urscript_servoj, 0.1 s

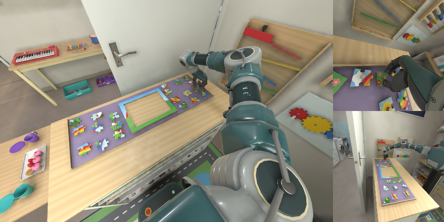R joints 98 54 -125 57 80 -92 128, 528 -556 43, -1 1 -100, -58 -81 0, 20, tips 15 29 124, 24 65 126, 6 64 125, -10 40 66, -21 39 59. Torso joints 623. Base. Camera 118 -45 541, 53 -32 -78, -53 -85 0
servoj([1.7144, 0.9398, -2.1778, 0.9931, 1.4018, -1.6083, 2.2382])
rq_move(202)
set_thumb([0.015, 0.029, 0.124])
set_index([0.024, 0.065, 0.126])
set_middle([0.006, 0.064, 0.125])
set_ring([-0.010, 0.040, 0.066])
set_little([-0.021, 0.039, 0.059])
set_torso([0.623])
set_base([0.000, 0.000, 0.0000])

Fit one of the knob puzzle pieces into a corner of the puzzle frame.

servoj([1.6916, 0.9343, -2.1730, 0.9818, 1.4015, -1.5914, 2.2424])
rq_move(225)
set_thumb([0.015, 0.034, 0.124])
set_index([0.024, 0.059, 0.126])
set_middle([0.006, 0.059, 0.125])
